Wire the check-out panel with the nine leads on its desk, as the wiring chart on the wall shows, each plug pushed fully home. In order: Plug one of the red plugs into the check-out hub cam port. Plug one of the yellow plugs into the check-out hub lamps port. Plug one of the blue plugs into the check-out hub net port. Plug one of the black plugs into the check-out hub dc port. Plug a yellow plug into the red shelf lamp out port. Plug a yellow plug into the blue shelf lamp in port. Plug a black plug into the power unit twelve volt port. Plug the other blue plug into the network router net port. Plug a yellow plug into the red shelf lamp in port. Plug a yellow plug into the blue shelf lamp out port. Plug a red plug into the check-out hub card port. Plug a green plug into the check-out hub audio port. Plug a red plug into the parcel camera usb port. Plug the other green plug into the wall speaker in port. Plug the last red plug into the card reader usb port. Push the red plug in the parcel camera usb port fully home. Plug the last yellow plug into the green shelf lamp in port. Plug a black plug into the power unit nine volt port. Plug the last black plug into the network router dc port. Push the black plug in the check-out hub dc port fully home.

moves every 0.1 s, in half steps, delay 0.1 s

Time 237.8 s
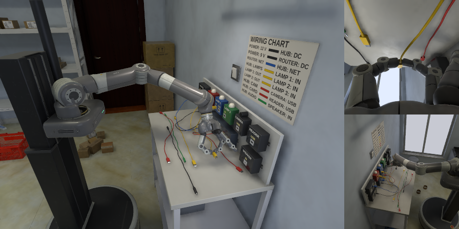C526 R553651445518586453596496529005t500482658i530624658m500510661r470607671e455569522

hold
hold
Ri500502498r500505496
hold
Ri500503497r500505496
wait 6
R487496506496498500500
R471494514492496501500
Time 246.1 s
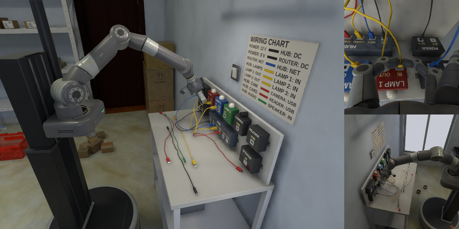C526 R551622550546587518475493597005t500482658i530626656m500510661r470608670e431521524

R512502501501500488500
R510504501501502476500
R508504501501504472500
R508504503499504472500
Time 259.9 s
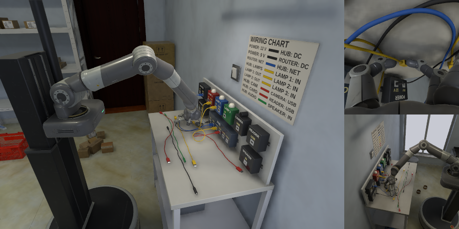C526 R538665545517587547409496540021t500476658i530628653m500521660r470619662e470540464

Rt500504500m500494500
Rt500504500m500495500
Rm500495500
Rt500502499m500495498
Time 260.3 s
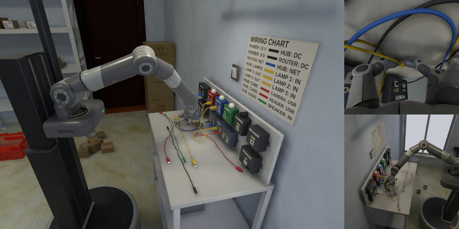C526 R538665545517587547409495540011t500480658i530628654m500514661r470619662e470540464

Rt500508496i500493506m500486492r500502498
Rt500513493i500491508m500478486r500499501
Rt500515491i500492507m500475483r500495504
Rt500516491m500476484r500494504
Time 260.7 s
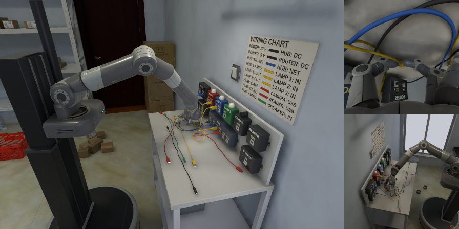C526 R538665545516587547409495540008t500481658i530627655m500512660r470617664e470540464

R498502500r500494505
R498492500i500493506r500494504
R498478500i500493506r500492505
R496466498t500517490i500492506m500475484
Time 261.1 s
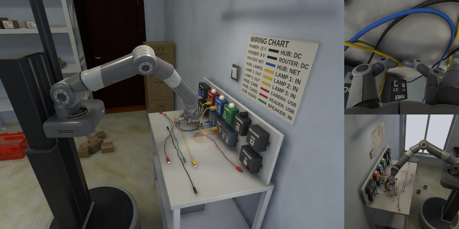C526 R538664545516587547409495540008t500481658i530624658m500512660r470610668e470539464

R492454499t500515491i500492506m500477485r500494503e482460498
R488452497t500512493i500492506m500482489r500494503e480458498
R490458497t500510495i500492505m500485492r500494503e484466498
R494472499t500509495i500492505m500487493r500494503
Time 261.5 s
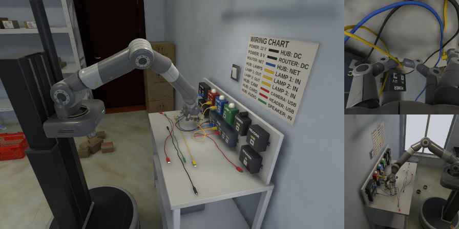C526 R536655544517586547409496540008t500481659i530614665m500512661r470602673e467531463

R498486500i500492505
Ri500492505
Ri500492505r500498500
Ri500491504
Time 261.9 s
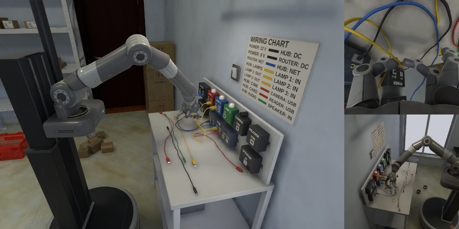C526 R535651544517586547409495540008t500481659i530604671m500512661r470596676e465528463

R500498500
R500486500
R500468498
R498446498500502498500
